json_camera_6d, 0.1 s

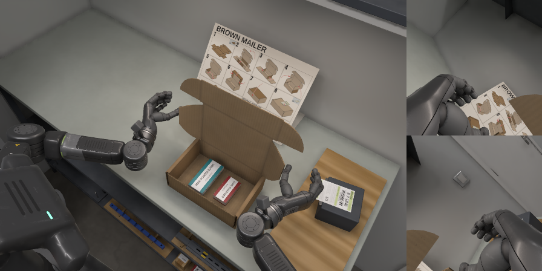R 269 99 910, 27 -74 62, 96 18 -21, 53, tips 16 14 125, 21 82 125, 4 82 126, -12 83 122, -27 85 109. L -94 -106 1064, 82 -43 38, 57 69 -44, 53, tips 15 -14 125, 21 -82 126, 4 -82 125, -13 -83 121, -28 -85 109. Base. Camera 1832, 1 -61 -79
{"right": {"position": [0.269, 0.099, 0.910], "rotation": [-0.046, -0.649, -0.759, 0.962, 0.176, -0.209], "gripper": 0.053, "thumb": [0.016, 0.014, 0.125], "index": [0.021, 0.082, 0.125], "middle": [0.004, 0.082, 0.126], "ring": [-0.012, 0.083, 0.122], "little": [-0.027, 0.085, 0.109]}, "left": {"position": [-0.094, -0.106, 1.064], "rotation": [0.073, -0.580, -0.811, 0.568, 0.693, -0.445], "gripper": 0.053, "thumb": [0.015, -0.014, 0.125], "index": [0.021, -0.082, 0.126], "middle": [0.004, -0.082, 0.125], "ring": [-0.013, -0.083, 0.121], "little": [-0.028, -0.085, 0.109]}, "base": [0.000, 0.000, 0.000]}

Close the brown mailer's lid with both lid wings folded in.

{"right": {"position": [0.243, 0.104, 0.907], "rotation": [-0.046, -0.652, -0.757, 0.965, 0.166, -0.202], "gripper": 0.057, "thumb": [0.015, 0.011, 0.125], "index": [0.021, 0.082, 0.126], "middle": [0.004, 0.082, 0.125], "ring": [-0.012, 0.082, 0.122], "little": [-0.027, 0.085, 0.109]}, "left": {"position": [-0.092, -0.084, 1.047], "rotation": [0.078, -0.580, -0.811, 0.559, 0.699, -0.446], "gripper": 0.057, "thumb": [0.015, -0.010, 0.124], "index": [0.021, -0.082, 0.126], "middle": [0.004, -0.082, 0.125], "ring": [-0.013, -0.083, 0.121], "little": [-0.028, -0.085, 0.109]}, "base": [0.000, 0.000, 0.000]}
